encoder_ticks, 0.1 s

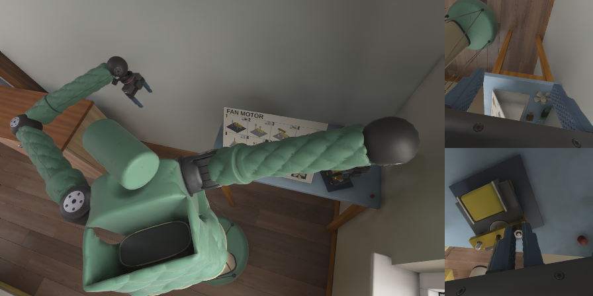R joints 34 130 -107 112 121 -24 147, 22 -856 90, 0 1 -100, -22 -98 -1, 11. L joints 92 36 -80 117 104 -90 -43, 622 9 383, -12 -17 -98, 82 -58 0, 90. Torso joints 904. Base. Camera -312 -313 1296, 49 1 -87, -24 -96 -15
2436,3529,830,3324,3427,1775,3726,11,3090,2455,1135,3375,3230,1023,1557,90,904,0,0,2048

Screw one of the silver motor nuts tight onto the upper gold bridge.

2434,3526,829,3323,3430,1778,3735,7,3091,2454,1135,3375,3230,1023,1558,90,903,0,0,2048
